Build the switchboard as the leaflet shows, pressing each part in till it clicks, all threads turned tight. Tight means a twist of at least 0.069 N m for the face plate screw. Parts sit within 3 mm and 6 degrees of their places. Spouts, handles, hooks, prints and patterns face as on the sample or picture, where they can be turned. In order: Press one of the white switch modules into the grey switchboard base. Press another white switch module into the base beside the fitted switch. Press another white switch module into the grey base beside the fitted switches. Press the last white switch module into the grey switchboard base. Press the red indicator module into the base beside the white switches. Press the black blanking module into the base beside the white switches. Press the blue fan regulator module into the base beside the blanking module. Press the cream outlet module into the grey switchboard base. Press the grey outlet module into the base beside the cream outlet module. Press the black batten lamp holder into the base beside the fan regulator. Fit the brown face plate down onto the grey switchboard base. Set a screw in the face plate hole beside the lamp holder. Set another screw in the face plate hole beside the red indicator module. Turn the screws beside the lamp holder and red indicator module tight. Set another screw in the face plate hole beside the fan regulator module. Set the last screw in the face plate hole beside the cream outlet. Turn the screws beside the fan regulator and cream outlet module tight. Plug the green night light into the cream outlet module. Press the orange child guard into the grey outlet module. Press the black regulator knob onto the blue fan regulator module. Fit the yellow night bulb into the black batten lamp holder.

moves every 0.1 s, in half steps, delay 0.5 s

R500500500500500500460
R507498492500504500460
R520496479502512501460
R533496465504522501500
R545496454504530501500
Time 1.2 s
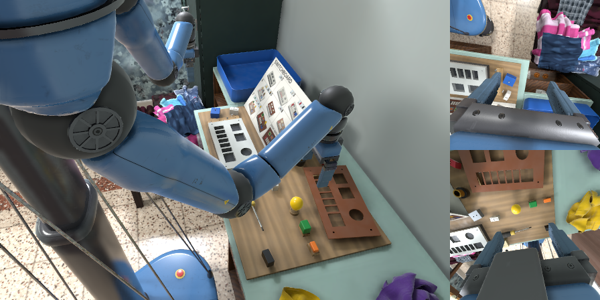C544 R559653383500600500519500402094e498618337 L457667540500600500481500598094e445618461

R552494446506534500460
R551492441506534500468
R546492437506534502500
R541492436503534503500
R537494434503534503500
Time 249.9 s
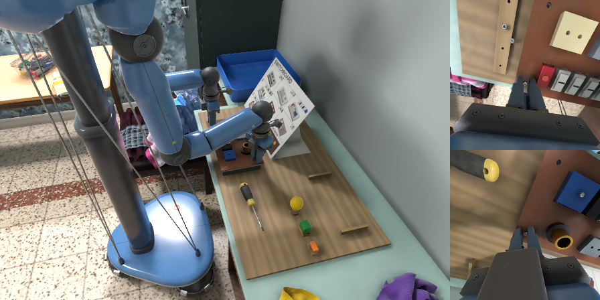C544 R527706445500600500428500569013e457655408 L482705503500600500532500405012e402654509

L500500500500392500500
L500500500500392500500
L500500500500392500500
L500500500500410500500
L500500500500442500500
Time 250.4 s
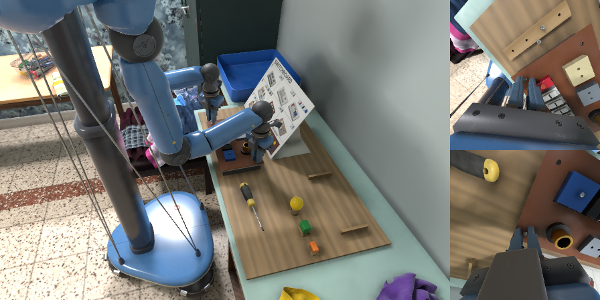C544 R527706445500600500428500569013e457655408 L482702503500600500590500456012e403654509

L500506500500462500500
L500518500500464500500
L498522499500472500500
L498514499500488500500
L500506500
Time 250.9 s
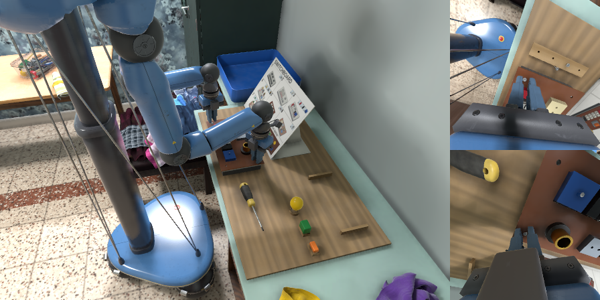C544 R527706445500600500428500569013e457655408 L482702503500600500587500550012e403654509

L500502500500500500500
hold
L500500500500500500495
hold
hold
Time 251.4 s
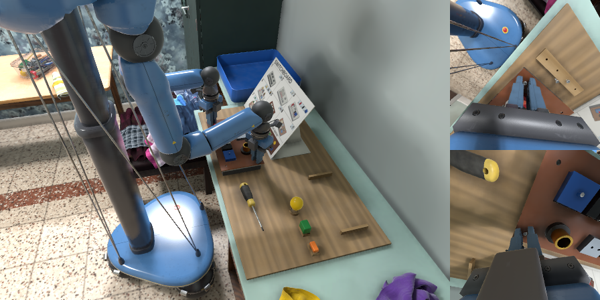C544 R527706445500600500428500569013e457655408 L481706503500600500569500572012e402654509

hold
L500500500500500500497
hold
L500500500500500500497
hold
L500500500500526500500
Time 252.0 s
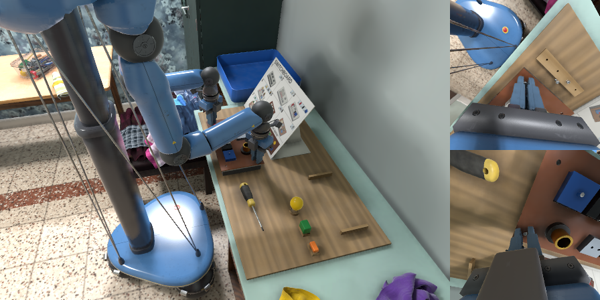C544 R527706445500600500428500569013e457655408 L481706503500600500569500572008e402654509

L500500500500570500500
L500500500500598500500
L501500498500608500500
L501500498500610500500
L500500500500610500500
L500500500500610500500
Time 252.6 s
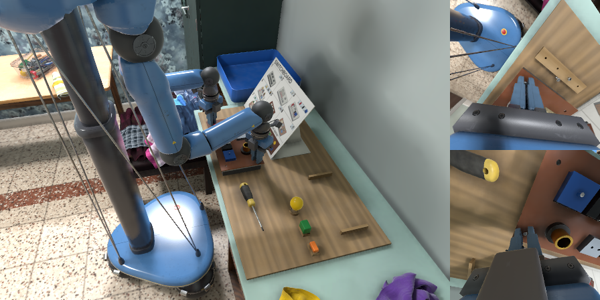C544 R527706445500600500428500569013e457655408 L481706503500600500585500553008e402654509

L500500500500608500500
L500500500500608500500
L500500500500608500500
L500500500500582500500
L500500500500538500500
